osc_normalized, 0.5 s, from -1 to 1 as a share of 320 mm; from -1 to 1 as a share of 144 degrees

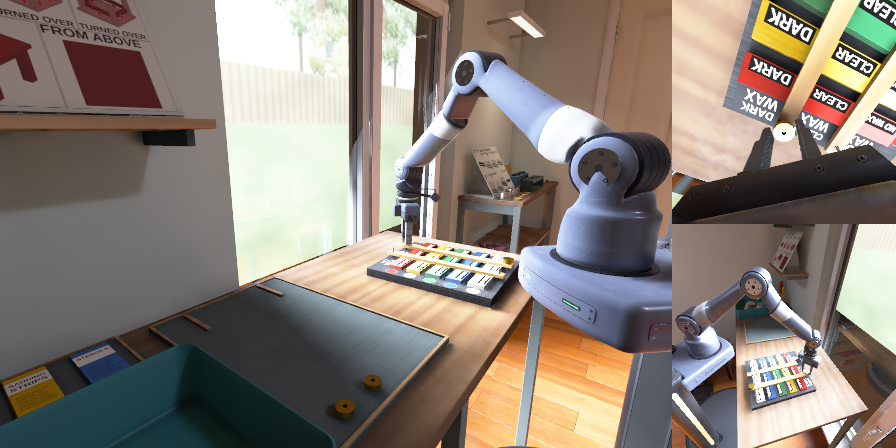R 285 -506 63, 0 0 -100, 1 100 0, 33. Base. Camera 589 591 395, -7 -97 -24, -100 7 -1

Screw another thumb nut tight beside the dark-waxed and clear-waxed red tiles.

[-0.001, 0.002, -0.001, 0.000, 0.000, 0.437, 0.40, 0.000, 0.000, 0.000]
